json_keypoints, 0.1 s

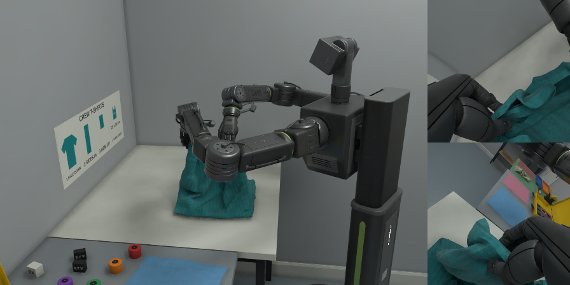R 360 213 232, 0 0 -100, -45 89 0, 1, tips 14 36 102, 19 51 105, 4 49 105, -11 46 103, -23 47 91. L 485 288 232, 9 -9 -99, -72 68 -12, 0, tips 15 -34 104, 19 -46 107, 2 -40 105, -11 -39 102, -23 -40 91. Base. Camera -543 1324 775, 63 -70 -34, -75 -66 -3
{"right": {"points": [360.4, 213.3, 351.9, 365.1, 203.5, 232.0, 355.6, 222.3, 231.9], "thumb": [14.5, 36.4, 102.3], "index": [19.2, 50.7, 104.7], "middle": [4.3, 49.4, 105.5], "ring": [-11.0, 46.4, 102.8], "little": [-23.4, 46.8, 91.5]}, "left": {"points": [474.9, 298.1, 351.2, 478.2, 294.7, 230.8, 492.5, 281.1, 233.3], "thumb": [15.0, -34.1, 103.8], "index": [18.7, -46.3, 106.7], "middle": [1.7, -40.2, 105.0], "ring": [-10.7, -38.6, 102.2], "little": [-22.7, -40.2, 91.2]}, "base": [0.0, 0.0, 0.000]}

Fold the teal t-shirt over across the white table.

{"right": {"points": [354.6, 222.0, 352.2, 359.8, 213.6, 232.2, 350.3, 231.2, 232.2], "thumb": [16.5, 62.2, 87.3], "index": [17.2, 35.2, 98.2], "middle": [4.3, 38.5, 100.4], "ring": [-10.7, 45.3, 102.1], "little": [-23.2, 47.0, 91.4]}, "left": {"points": [467.2, 311.2, 351.2, 470.4, 307.9, 230.9, 485.3, 294.4, 233.3], "thumb": [17.7, -64.6, 86.6], "index": [16.0, -22.7, 95.3], "middle": [4.5, -31.7, 100.0], "ring": [-10.7, -38.8, 102.2], "little": [-22.7, -40.3, 91.2]}, "base": [0.0, 0.0, -0.018]}
